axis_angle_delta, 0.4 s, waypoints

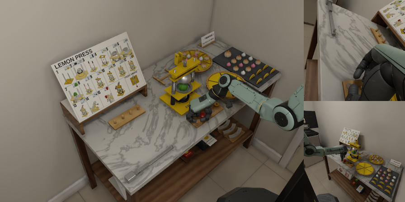R 400 -316 32, -1 5 -100, 100 9 0, 6, tips 23 38 129, 24 74 130, 8 52 90, -14 48 80. Base. Camera 604 616 1116, 2 -70 -71, -100 -2 -1

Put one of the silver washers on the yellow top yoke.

position: 0.0 -0.1 -0.3; rotation: -0.62 0.44 -0.64 0.2; gripper: 0.5; thumb: 0.0 0.2 0.1; index: 0.0 0.0 0.1; middle: 0.0 0.0 0.0; ring: 0.0 0.0 0.1
base: 0.0 0.0 0.0
